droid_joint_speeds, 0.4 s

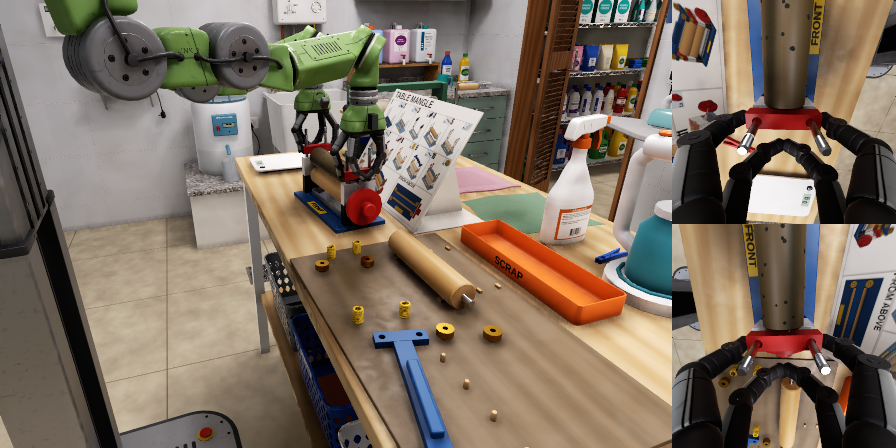R joints -22 11 65 20 40 -118 60, 557 -8 142, 0 0 -100, 100 3 0, 74, tips 18 -44 146, 18 46 147, -18 4 147, -18 -6 146. L joints 10 4 50 54 128 138 120, 546 280 141, 0 0 -100, -100 -3 0, 74, tips 18 44 146, 18 -46 147, -18 -5 147, -18 5 147. Torso joints 845. Base. Camera 140 -877 443, 34 85 -40, 92 -38 -1

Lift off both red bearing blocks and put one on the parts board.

[0.00, 0.01, 0.25, -0.10, 0.15, -0.25, 0.14, 0.53, 0.000, 0.000, 0.000, 0.000, 0.000, 0.000, 0.000, 0.000, 0.000, 0.000, 0.000, 0.000, 0.00, -0.03, 0.31, -0.12, -0.25, 0.33, -0.26, 0.53, 0.000, 0.000, 0.000, 0.000, 0.000, 0.000, 0.000, 0.000, 0.000, 0.000, 0.000, 0.000, 0.000, 0.000, 0.000, 0.000]
